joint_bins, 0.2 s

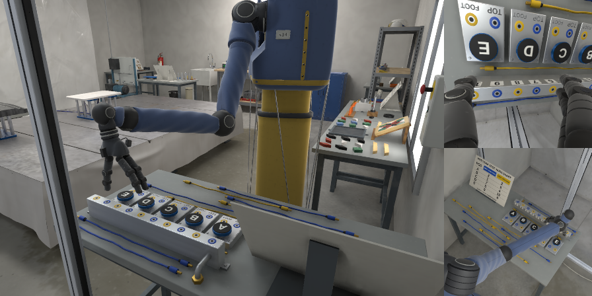R joints 33 4 47 80 -21 -111 -93, 785 -604 127, 11 21 -97, 33 92 23, 152, tips 0 -92 177, 15 90 178, -15 90 178. Torso joints 925. Base. Camera 1641 -108 605, -93 -15 -34, -16 99 0

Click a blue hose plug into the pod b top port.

138 117 150 126 130 122 114 255 128 128 128 128 128 128 128 128 128 128 128 128 128
